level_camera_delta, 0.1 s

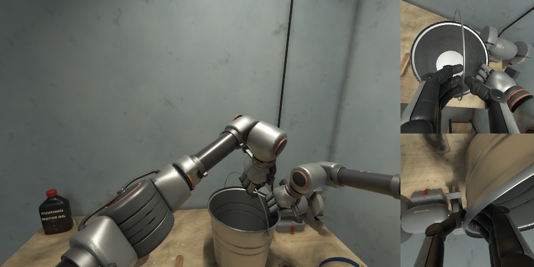R 297 460 606, -17 87 47, -98 -12 -13, 0, tips 0 -10 144, 23 11 146, 0 8 147, -23 7 146. L 195 317 538, 11 86 51, 94 -25 22, 4, tips 0 4 143, 23 -16 147, 0 -18 145, -23 -16 146. Base. Camera 694, 0 23 97, 100 0 0

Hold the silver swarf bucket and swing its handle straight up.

R500500500500500500502t500498500i500501500m500502500r500502500 L500496498500500500503t500501500i500499500m500497501r500498500
